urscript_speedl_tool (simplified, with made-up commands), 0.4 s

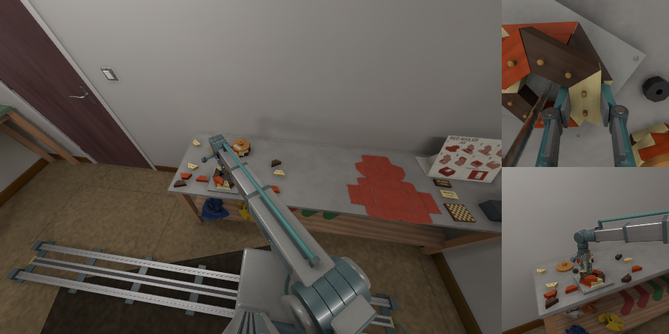R -175 838 623, 0 100 0, -38 0 93, 32. Base. Camera 899, 0 80 60, 100 0 0

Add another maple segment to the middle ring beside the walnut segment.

speedl(in_tool([0.000, 0.000, -0.030, -0.01, 0.00, 0.00]), a=5)
rq_move(143)
set_base([0.000, 0.000, 0.000])
